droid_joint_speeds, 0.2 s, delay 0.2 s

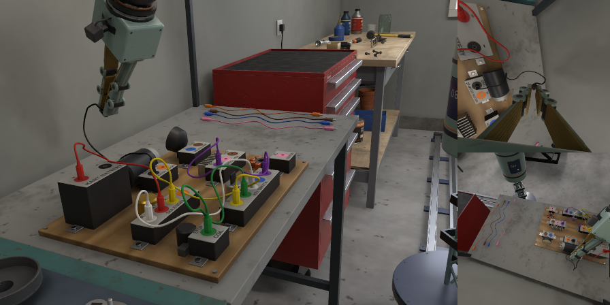R joints -14 61 67 -44 50 10, 1095 72 187, 30 -47 -83, 44 -70 56, 11. Torso joints 260. Base. Camera 1008 1030 397, -17 -92 -34, -98 20 -5

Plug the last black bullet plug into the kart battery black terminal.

[-0.07, -0.06, -0.01, 0.17, -0.16, 0.81, 1.00, 0.000, 0.000, 0.000, 0.00]
